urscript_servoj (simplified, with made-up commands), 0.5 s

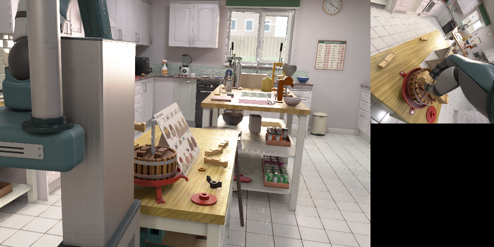R joints 102 17 144 -19 -14, -16 -394 278, -15 0 -99, -1 -100 0, 18, tips 15 31 124, 21 64 125, 4 64 125. Torso joints 811. Base. Camera -376 733 531, 11 -97 -21, -99 -12 4
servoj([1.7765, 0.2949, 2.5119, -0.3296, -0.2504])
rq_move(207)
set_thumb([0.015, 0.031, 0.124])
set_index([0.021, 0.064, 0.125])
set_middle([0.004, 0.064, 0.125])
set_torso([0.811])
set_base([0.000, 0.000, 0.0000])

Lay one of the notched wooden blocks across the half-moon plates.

servoj([1.7949, 0.3499, 2.4715, -0.3408, -0.2721])
rq_move(247)
set_thumb([0.017, 0.058, 0.113])
set_index([0.020, 0.046, 0.118])
set_middle([0.004, 0.054, 0.121])
set_base([0.000, 0.000, -0.0003])
